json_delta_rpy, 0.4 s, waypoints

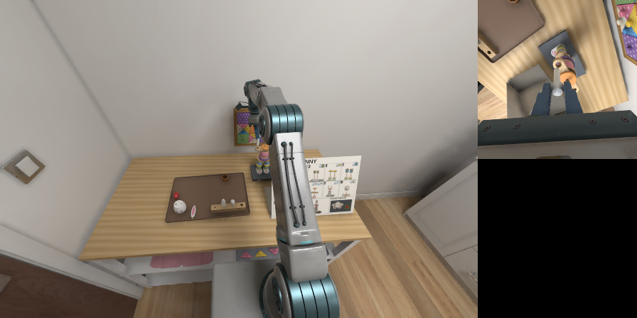R 696 0 1055, -8 -16 -98, 91 -42 -1, 20. Base. Camera 6 145 1562, 71 -5 -70, -7 -100 0

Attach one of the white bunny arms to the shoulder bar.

{"arm": {"position": {"x": 3.1, "y": -1.4, "z": -22.7}, "rotation": {"roll": 0.0, "pitch": -0.2, "yaw": 0.0}, "grip": 0.00}}
